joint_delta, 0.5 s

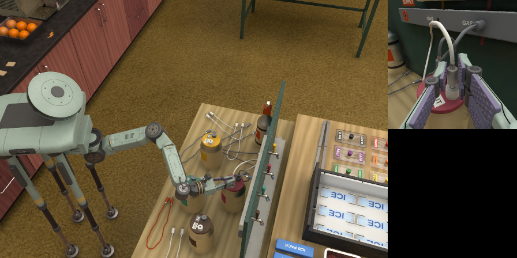R joints -6 108 102 84 152 90 -99, 931 -262 264, 95 29 -14, 29 -96 0, 16. Torso joints 540. Base. Camera 772 -1304 1822, 0 67 -75, 100 -4 -4

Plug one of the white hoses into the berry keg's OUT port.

R501484499491486491506484
